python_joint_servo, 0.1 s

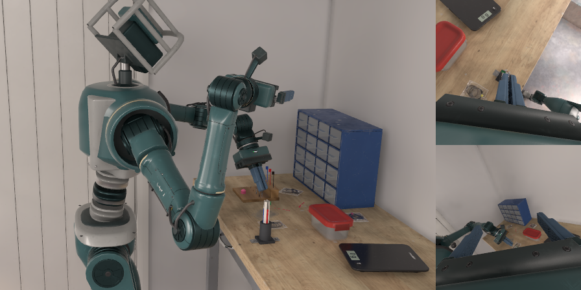R joints 24 56 52 117 -62 88 2, 320 -362 1401, 67 74 -7, 73 -67 -15, 110. L joints 76 23 -81 108 -110 64 13, 436 -68 1053, 21 -52 -83, -94 -33 -3, 4. Torso joints 486. Base. Camera -115 -1514 1576, 26 93 -25, 96 -26 3
right.servo_j([0.426, 0.979, 0.904, 2.050, -1.089, 1.542, 0.035])
right.gripper.move(0.110)
left.servo_j([1.327, 0.404, -1.415, 1.877, -1.926, 1.120, 0.232])
left.gripper.move(0.004)
torso.move(0.486)
base.move(0.000, 0.000, 0.000)

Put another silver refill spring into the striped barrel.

left.servo_j([1.318, 0.372, -1.442, 1.905, -2.038, 1.105, 0.287])
left.gripper.move(0.000)
